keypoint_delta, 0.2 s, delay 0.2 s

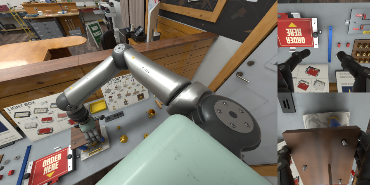R -290 609 214, -4 100 -1, 43 1 -90, 126, tips 0 -78 144, 23 69 146, 0 69 147, -23 69 146. L -674 521 -39, 0 100 0, -94 0 -34, 55, tips 0 37 144, 23 -102 129, 0 -36 147, -23 -103 129. Base. Camera 783, 0 75 66, 100 0 0

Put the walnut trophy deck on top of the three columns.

R501501500500500496497499505t500494497i500508499m500508499r500507499 L500500500496500498504500501t500500500i500501500m500500500r500501500 B500500500
